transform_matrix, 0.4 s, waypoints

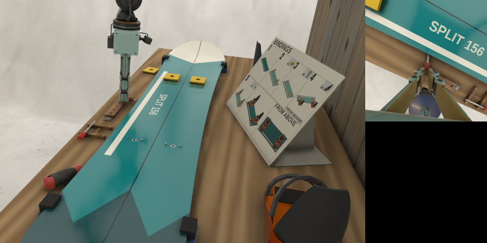R 323 -736 3, -1 5 -100, -95 -30 0, 12. Base. Camera -760 -1088 483, 88 11 -46, 15 -99 7
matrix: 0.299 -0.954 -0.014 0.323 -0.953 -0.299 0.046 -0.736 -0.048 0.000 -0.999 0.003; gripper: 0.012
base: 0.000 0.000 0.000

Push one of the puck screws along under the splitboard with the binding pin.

matrix: 0.301 -0.954 -0.014 0.349 -0.951 -0.301 0.065 -0.726 -0.066 -0.006 -0.998 0.005; gripper: 0.000
